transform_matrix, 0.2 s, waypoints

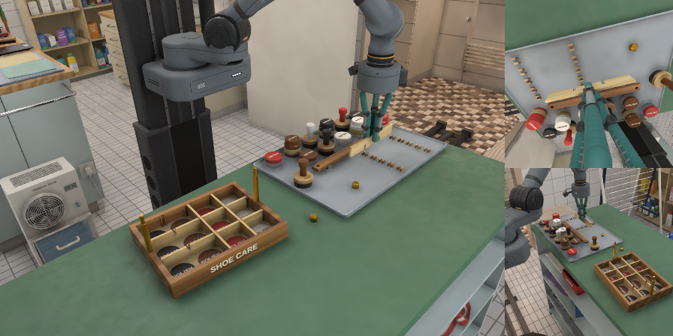R 561 240 88, 0 0 -100, 51 -86 0, 10. Base. Camera 1102 -610 602, -66 53 -53, 65 76 -5
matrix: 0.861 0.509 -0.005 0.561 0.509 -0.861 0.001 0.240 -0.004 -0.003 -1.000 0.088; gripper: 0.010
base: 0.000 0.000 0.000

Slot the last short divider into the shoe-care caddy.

matrix: 0.863 0.506 -0.003 0.560 0.506 -0.863 0.002 0.234 -0.002 -0.003 -1.000 0.119; gripper: 0.008
